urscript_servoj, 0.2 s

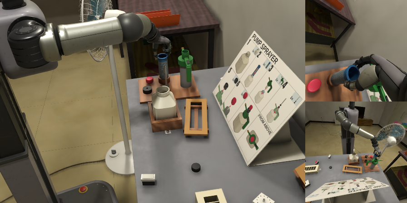R joints 90 4 67 75 -121 -49 70, 560 135 144, -1 0 -100, 94 33 -1, 44, tips 13 10 105, 20 66 106, 5 67 105, -8 34 56. Torso joints 845. Base. Camera 131 -1023 796, 24 77 -59, 93 -35 -8
servoj([1.5762, 0.0739, 1.1706, 1.3107, -2.1088, -0.8547, 1.2266])
rq_move(116)
set_thumb([0.013, 0.010, 0.105])
set_index([0.020, 0.066, 0.106])
set_middle([0.005, 0.067, 0.105])
set_ring([-0.008, 0.034, 0.056])
set_torso([0.845])
set_base([0.000, 0.000, 0.0000])

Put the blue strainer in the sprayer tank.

rq_move(178)
set_thumb([0.014, 0.025, 0.103])
set_index([0.019, 0.059, 0.105])
set_middle([0.005, 0.060, 0.103])
set_ring([-0.008, 0.034, 0.053])
